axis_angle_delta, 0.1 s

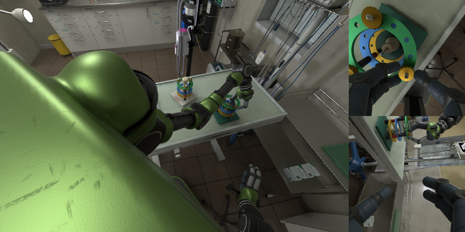R 408 -72 197, 90 40 -17, 16 7 99, 49, tips 0 -34 145, 12 33 146, -12 33 146. L 702 206 168, 0 0 -100, 5 -100 0, 20, tips 0 19 145, 12 -19 146, -12 -16 146. Base. Head 52 57. Camera 77 56 812, 34 43 -84, 79 -62 0

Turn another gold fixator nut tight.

right position: 0.0 0.0 0.0; thumb: 0.0 0.0 0.0; index: 0.0 0.0 0.0; middle: 0.0 0.0 0.0
left position: 0.0 0.0 0.0; rotation: -0.01 -0.55 -0.84 0.1; gripper: 3.1; thumb: 0.0 0.6 0.0; index: 0.0 -0.5 0.0; middle: 0.0 -0.9 0.0
base: 0.0 0.0 0.0
